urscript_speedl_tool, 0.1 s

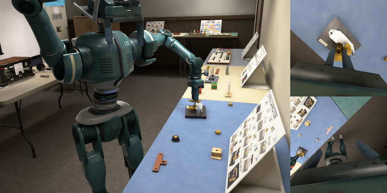R -67 121 847, 0 100 0, -76 0 -65, 110. L 272 531 1422, 0 100 1, 35 1 -94, 23. Base. Camera 631, -1 34 94, 100 4 0

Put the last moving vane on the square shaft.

speedl(in_tool([0.000, 0.000, 0.000, 0.00, 0.00, 0.00]), a=5) # right
rq_move(0) # right
speedl(in_tool([-0.001, 0.001, 0.031, 0.00, 0.00, 0.00]), a=5) # left
rq_move(255) # left
set_base([0.000, 0.000, 0.00])
